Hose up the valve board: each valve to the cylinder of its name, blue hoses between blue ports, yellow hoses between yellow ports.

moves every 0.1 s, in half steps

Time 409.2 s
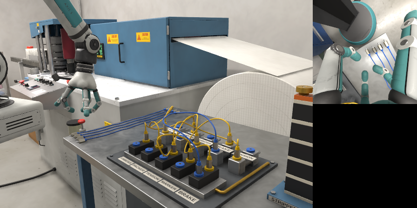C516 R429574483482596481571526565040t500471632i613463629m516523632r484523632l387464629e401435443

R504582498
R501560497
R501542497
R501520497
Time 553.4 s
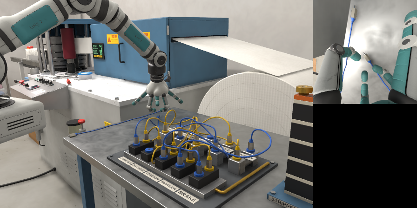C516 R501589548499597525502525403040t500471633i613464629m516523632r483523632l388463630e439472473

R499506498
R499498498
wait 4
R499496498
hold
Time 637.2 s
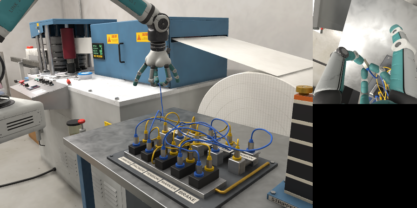C516 R503551518497598518519518404020t500482632i591470644m512514632r488514632l410471645e428449452

R538428415452478490500
R544454404446478484500
R549484395442478481500
R549512393441480479500
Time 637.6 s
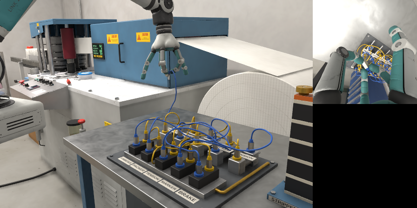C516 R513540496508598480535479409020t500482632i590471645m512514632r489514632l411471646e428449452

R541548405446484479500
R531574424452488479500i499501501m494497496r506497496l499500499
R519584453464494482500
R508582477475498487500
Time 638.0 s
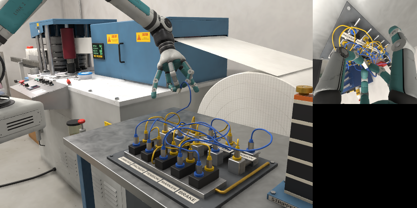C516 R521553478524583450536445425020t500482632i589471645m512514632r489514632l410471645e433454457

R502568490484498492500l501500500
R499548498491498495500
R497524499
hold
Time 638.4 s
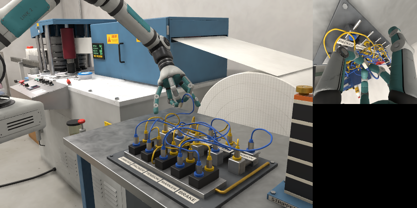C516 R521564477528578443534437430020t500482632i589471646m511514632r489514632l411471645e436459461

hold
hold
R504500490503500501500
R511504480505500502500m494498497r505497497
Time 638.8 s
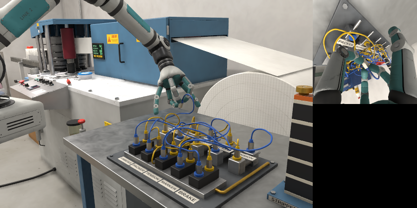C516 R522564477528578444535438430020t500482632i589471646m511514632r489514632l411471645e436459460

R512510478
R509520481
R504536490
R500548496m496496497r504495497
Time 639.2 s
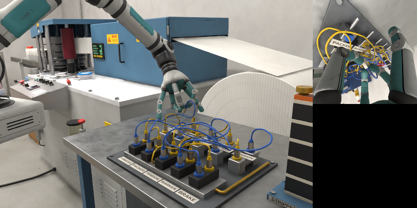C516 R524569473527579445535439429020t500482632i589471646m511514632r489514632l411471645e439461460

R499550498
R498540501
R494524507
R488510514
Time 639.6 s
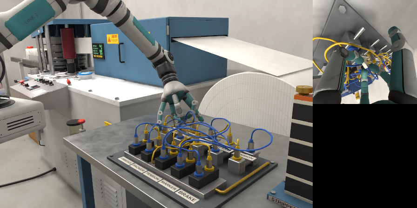C516 R524578474527579445535439429020t500482633i589471646m511514632r489514633l411471645e442465462

R486502519
R485500521
R490498513
hold
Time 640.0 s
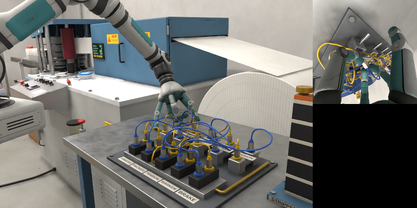C516 R521579478527579445535439429020t500482633i589471646m511514632r489514633l411471645e441466464

hold
hold
R500506500
R499514503503500501500
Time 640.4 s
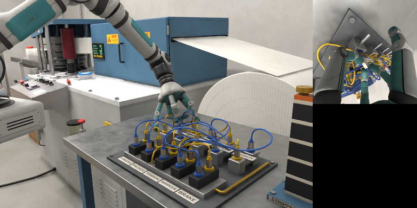C516 R521580478527579445535439429020t500482633i589471646m511514632r489514633l411471645e441466464

R499514503
R498508501
R496504502
R496504502
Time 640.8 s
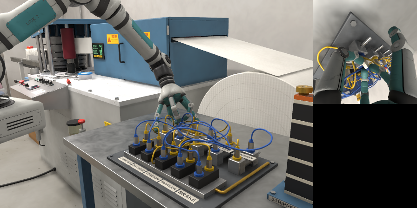C516 R521581478527580446535440428020t500483632i589471646m511515633r489515633l411471645e441467465

R496506502
R495506504
hold
R495504504
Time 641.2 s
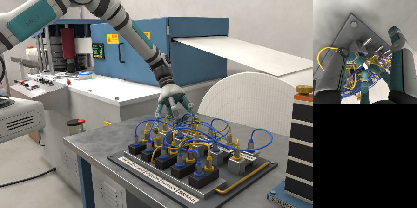C516 R521582478527580446535440428021t500484632i589471646m511516633r489516633l411471645e441467465

R493504505m496494496
R494504507
R494502507
R493502505505500502500
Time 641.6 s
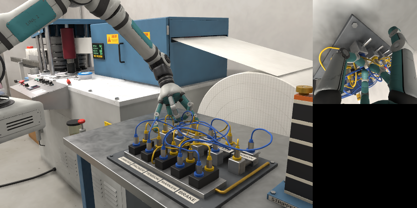C516 R521581480527580446535440428019t500487629i589471646m512516633r489516633l411471645e441467465

R495502504508500503500
R496504502506500504500
hold
hold
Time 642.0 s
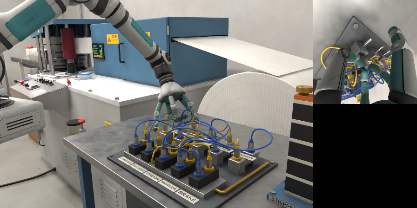C516 R521581480525582449537443426019t500487629i589471646m512515633r489516633l411471645e441466464

R499498498500500500500
hold
hold
hold
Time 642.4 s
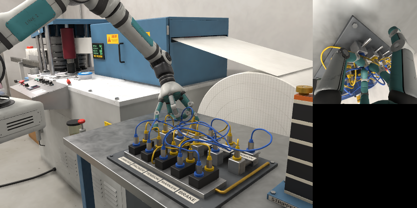C516 R521580480525582449537443427016t500487629i589471646m512513632r489514632l411471645e441466464

hold
hold
hold
hold
hold
hold
hold
Rr505496497
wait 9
R494506500503500501500t500502500i501499499m494497497r505495497l499500500
R492510501508500503500t500504498m493495495r506493495
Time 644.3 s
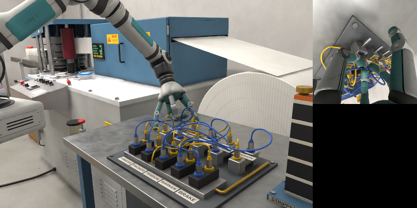C516 R521580480525582449537443426016t500487629i589471645m512513632r489514632l411471645e441466464

R492508501516500506500m493494495r507493495
R493506499522500512500t500503498m492493495r507492494l501500500
R496506495531500517500t500502499
R497504493536500518500r507492494
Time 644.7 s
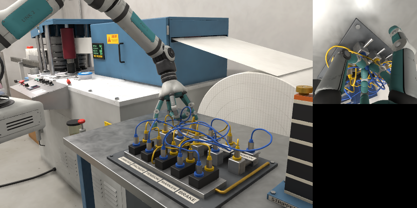C516 R520580480518591463540459418012t500491627i590471645m512513632r489513632l411472645e441462458

R498504494533500517500t500500501m493494496r506493496
R497502499528500514500t500497502i502500499m495497498r505497498l497499499
R496502500525500513500t500496503i506498497m496499500r504499500l493497497
R496504500525500513500i509497495m497499500r503499500l490496495
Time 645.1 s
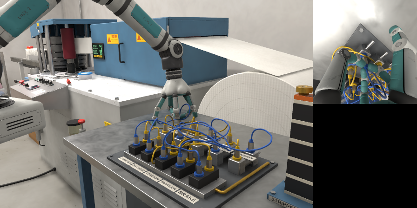C516 R520579480508598484544482412009t500489629i591470644m509510630r491510630l408471644e441459452

R497504497524500512500t500499501i510497495l491497495
R497504497522500510500
R497504499514500507500t500502499i503499498m498500500r502500500
R497504499i499500500m498499500r502499500l499500499
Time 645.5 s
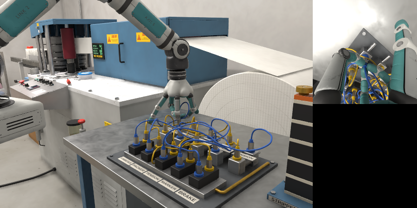C516 R520579481501600499544498410008t500487630i601467639m508509630r492509630l400468640e443458448

Rt500503499l501500500
Rt500503498i498501501m497498499r503498499l502500501
Rt500504497i497501502l502501501
Ri497501502m496497499r503497499l503501502
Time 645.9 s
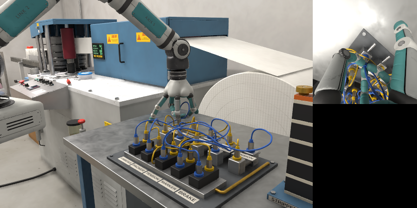C516 R520579481501600499544499410008t500488631i598468640m508509630r492509630l402468640e443458448

Rt500505496i496501503m496497498r504497498l504501502
Ri496501502m496496498r504496498l504501502
Rt500506495i496502502m496496497r504496497l504501502
Rt500507495i496501502m495495497l504501502
